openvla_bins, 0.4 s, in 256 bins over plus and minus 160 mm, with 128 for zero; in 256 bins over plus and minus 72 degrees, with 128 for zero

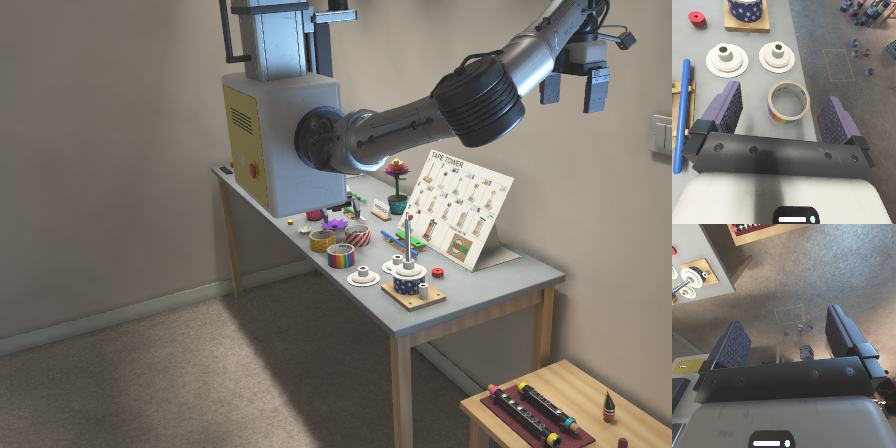R 419 -220 1075, 7 93 37, 42 31 -85, 94. L 19 -30 1927, 23 73 -64, -97 15 -18, 94. Base. Camera 834, -7 -93 -37

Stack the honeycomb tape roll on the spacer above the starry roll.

128 128 128 128 128 128 255 86 110 189 128 136 131 255 128 128 128
